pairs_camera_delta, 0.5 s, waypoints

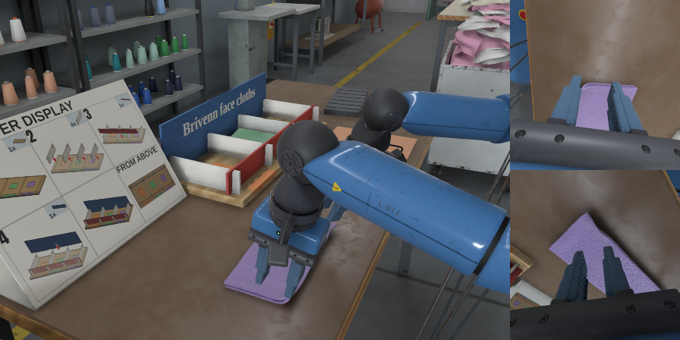R 144 75 874, -32 78 54, 47 63 -62, 24. L 33 160 667, -14 81 56, -89 -36 30, 36. Base. Camera 527, -1 -90 -44

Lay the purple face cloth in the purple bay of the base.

R: position x=-65 y=+22 z=-34 rotation rx=-13.3 ry=+36.2 rz=+16.9 grip=+20 | L: position x=-38 y=-10 z=-43 rotation rx=-4.8 ry=+4.3 rz=-8.8 | base forward=+0 left=+0 turn_left=+0.0
